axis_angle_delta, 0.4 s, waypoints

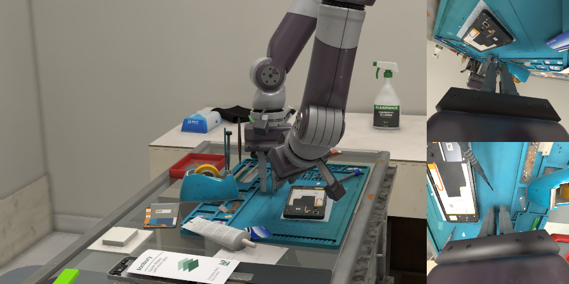R 479 97 22, -2 8 -100, 96 29 0, 12. L 418 215 80, 42 -66 -62, 74 64 -19, 14. Base. Camera 121 1414 486, 33 -91 -26, -94 -33 -3

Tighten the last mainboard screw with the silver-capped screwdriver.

right position: 0.0 0.0 0.0; rotation: -0.93 0.23 0.27 0.1
left position: 0.0 -0.1 0.2; rotation: -0.52 0.59 0.62 2.4; gripper: 0.0
base: 0.0 0.0 0.0
